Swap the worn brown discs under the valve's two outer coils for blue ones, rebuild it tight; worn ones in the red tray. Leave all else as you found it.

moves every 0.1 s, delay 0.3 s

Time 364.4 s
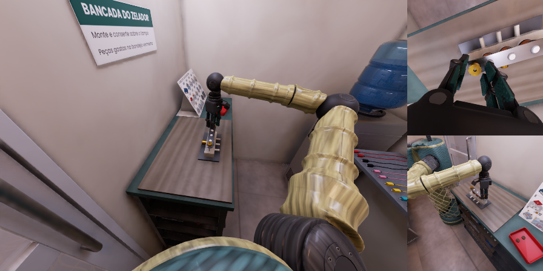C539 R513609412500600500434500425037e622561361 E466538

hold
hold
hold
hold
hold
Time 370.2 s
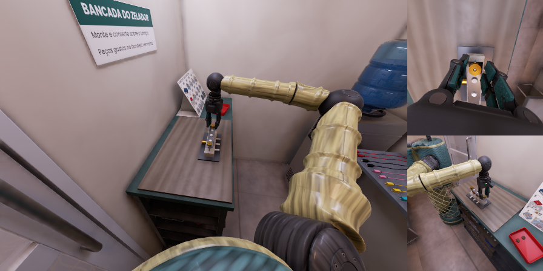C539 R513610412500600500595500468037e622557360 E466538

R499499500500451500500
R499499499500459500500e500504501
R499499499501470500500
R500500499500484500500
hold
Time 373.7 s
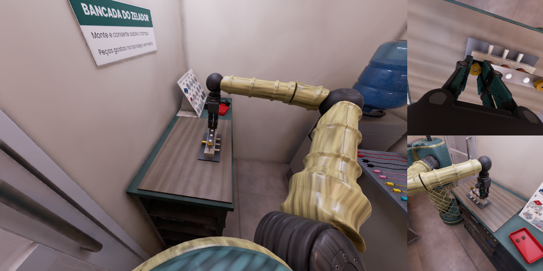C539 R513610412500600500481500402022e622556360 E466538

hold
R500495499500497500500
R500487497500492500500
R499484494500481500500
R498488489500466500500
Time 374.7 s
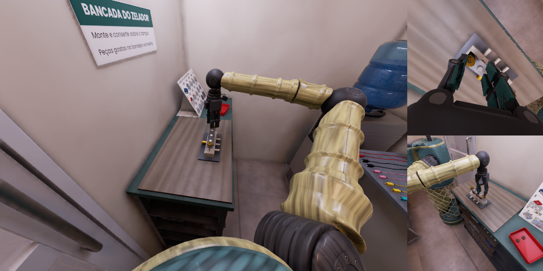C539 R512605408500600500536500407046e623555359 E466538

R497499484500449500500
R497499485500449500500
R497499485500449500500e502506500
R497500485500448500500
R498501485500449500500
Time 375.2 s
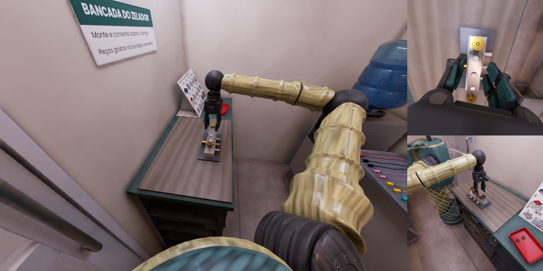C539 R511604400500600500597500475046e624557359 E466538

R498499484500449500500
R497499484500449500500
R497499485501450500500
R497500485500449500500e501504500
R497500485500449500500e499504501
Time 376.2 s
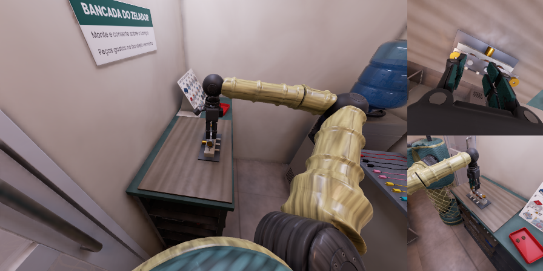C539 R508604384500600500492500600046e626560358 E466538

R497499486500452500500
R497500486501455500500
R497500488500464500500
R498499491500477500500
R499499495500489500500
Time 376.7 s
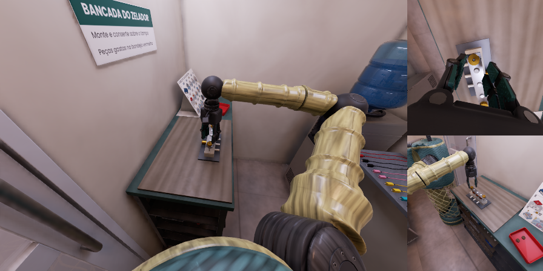C539 R507604376500600500416500554046e626560358 E466538

R500500497500496500500
R500500499
hold
hold
hold
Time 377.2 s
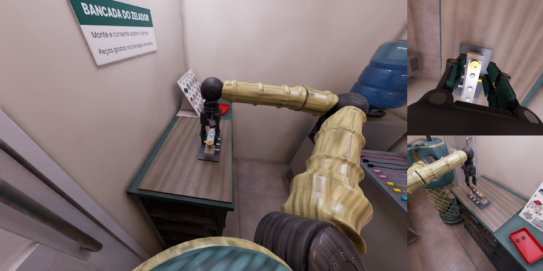C538 R507604373500600500403500526046e626560358 E466538

R499505500500500500494
R499511500
R500511500
R500508500
R499506500
R499504499
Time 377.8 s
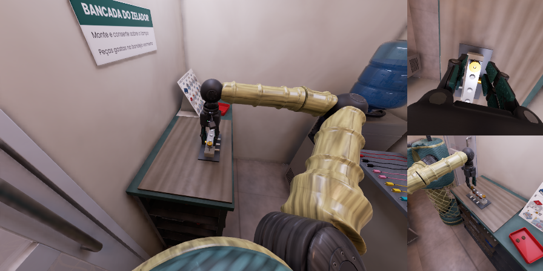C538 R507606373500600500403500526039e626560358 E466538

R500502499
hold
R500500500
R499500500500500500472
hold
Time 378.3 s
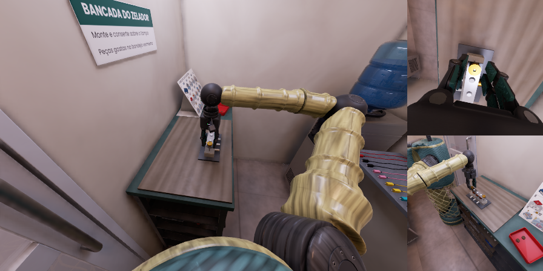C539 R507609373500600500403500526040e626561358 E466538

hold
hold
hold
hold
R500499500500512500500
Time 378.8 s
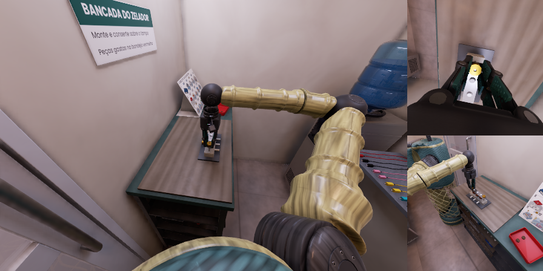C538 R507610373500600500403500526022e626561358 E466538

R500499500500524500500e500501500
R500499500500537500500
R499499500500547500500
R499499499500552500500e500499500
R499499499500553500500
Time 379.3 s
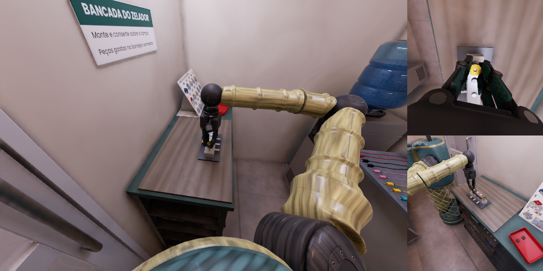C538 R507610373500600500412500547022e626561358 E466538

R500499499499553500500
R500499499499552500500
R500499499499553500500e500501500
R499499499500553500500
R499499499500554500500
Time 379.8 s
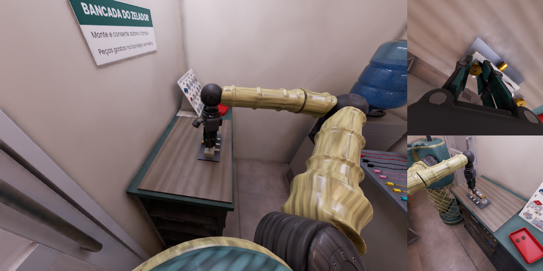C539 R507610373500600500485500599022e626560358 E466538

R499500499500554500500
R499500499499549500500
R499500499499539500500
R500500499499526500500e500502500
R500499499500511500500
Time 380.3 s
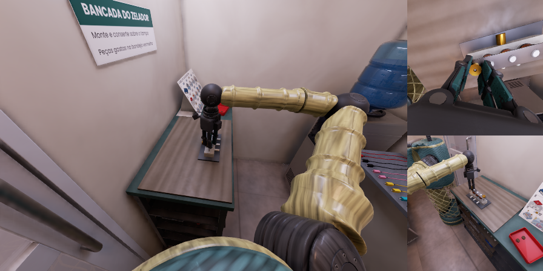C539 R507610373500600501571499571024e626559358 E466538

hold
hold
R499499499500512500500
R499499499500524500500
R499499499500530500500
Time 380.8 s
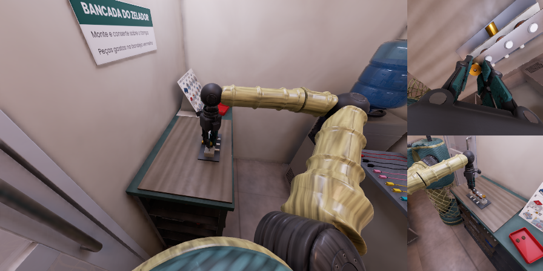C539 R507610373500600500589500545022e626559357 E466538

R499500499500529500500
R499500499500518500500
R499500499500508500500
hold
hold
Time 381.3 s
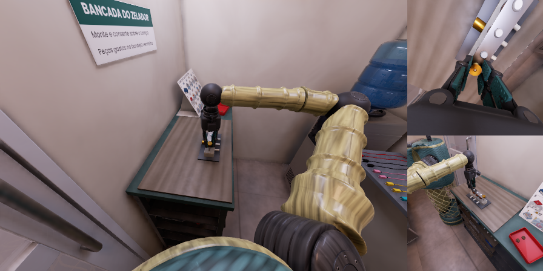C539 R507610373500600500600500507023e626558357 E466538

R500499499500502500514
hold
hold
R499500500
R499498500
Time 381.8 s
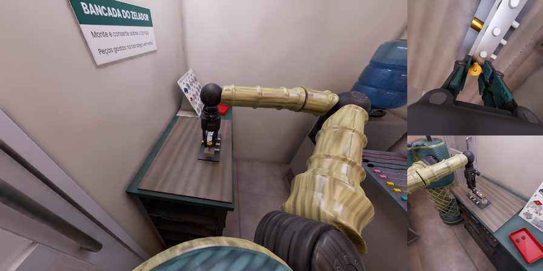C539 R507609373501600500600499504035e626558357 E466538

R500489499
R502477499500500500540
R508468498500500500540e505500496
R514462497500500500540
R521457497500500500529
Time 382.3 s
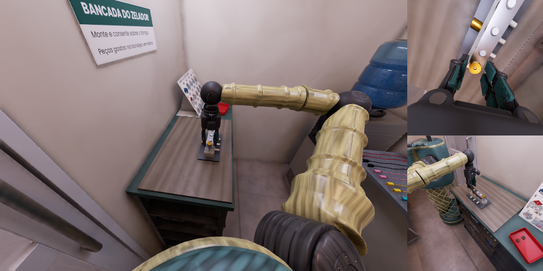C539 R507606373500600500600500503037e626558357 E466538

R523455496
R519462496
R514472497
R507485499
hold
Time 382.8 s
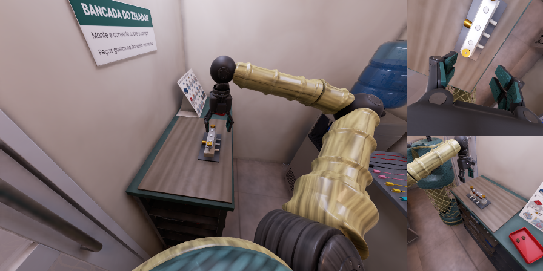C538 R516585371500600501600500503080e631558353 E466538

hold
hold
hold
hold
hold
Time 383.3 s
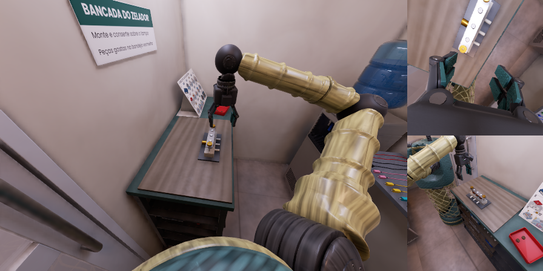C539 R519580371500600500600500503080e632558351 E466538

R500500500
hold
hold
hold
R499500499
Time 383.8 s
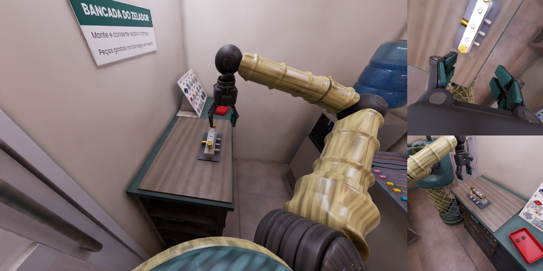C539 R519580371500600500600500503080e632558351 E466538

hold
hold
hold
hold
hold
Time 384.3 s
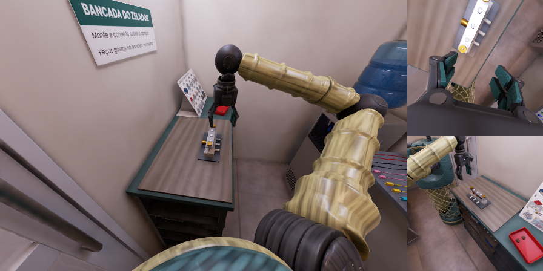C539 R519580371500600500600500503080e632558351 E466538

done
